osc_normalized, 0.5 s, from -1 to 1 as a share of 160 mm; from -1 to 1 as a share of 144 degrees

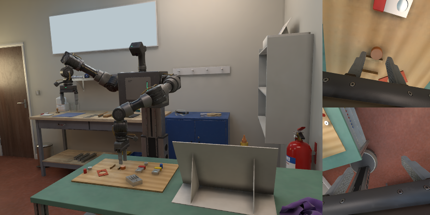R 454 -366 390, 0 0 -100, 0 -100 0, 110. L 552 98 61, 0 0 -100, 99 11 0, 46. Base. Camera 1714 855 557, -91 -39 -14, -39 92 -4

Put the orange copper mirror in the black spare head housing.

[0.000, 0.000, 0.000, 0.000, 0.000, 0.000, -1.00, 0.000, -0.008, -0.025, 0.002, 0.000, 0.003, 0.16, 0.000, 0.000, 0.000]
